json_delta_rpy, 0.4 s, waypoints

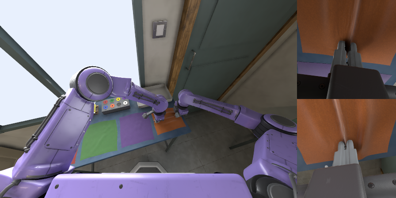R 473 -210 13, 0 0 -100, 97 25 0, 2. L 435 -60 13, 1 0 -100, -97 -25 -1, 8. Base. Head 0 52. Camera 124 0 651, 62 0 -79, 0 -100 0

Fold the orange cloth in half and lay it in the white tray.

{"right": {"position": {"x": 0.5, "y": -0.5, "z": 7.9}, "rotation": {"roll": 0.1, "pitch": 0.1, "yaw": -0.1}}, "left": {"position": {"x": -0.4, "y": -0.1, "z": 6.9}, "rotation": {"roll": 0.1, "pitch": 0.3, "yaw": 0.0}}, "head": {"pan": -0.2, "tilt": 0.1}}
